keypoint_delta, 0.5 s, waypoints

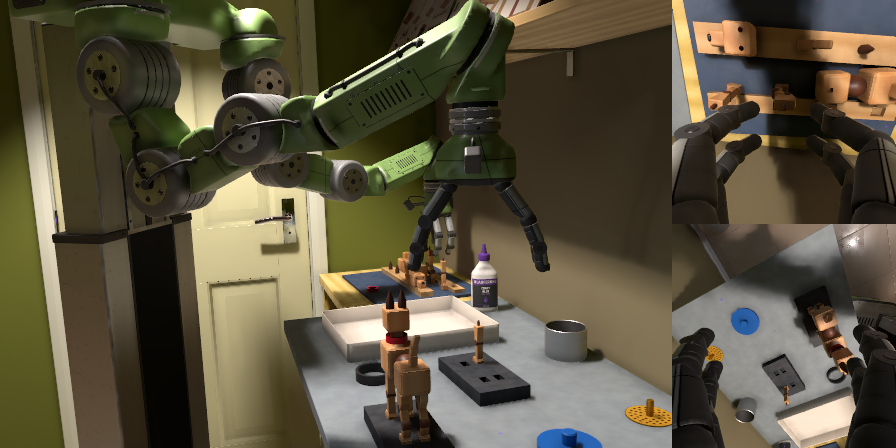R 162 164 732, 0 100 0, -97 0 22, 126, tips 18 -74 147, 18 74 147, -18 74 147, -18 -74 147. L 252 333 1618, 0 100 0, -29 0 96, 46, tips 18 31 147, 18 -31 147, -18 -31 147, -18 31 147. Base. Camera 436, -1 16 99, 100 5 0

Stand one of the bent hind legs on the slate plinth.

R500500500500500500500500500 L500520500505500483495500516t500490500i500509500m500509500r500490500 B500500500
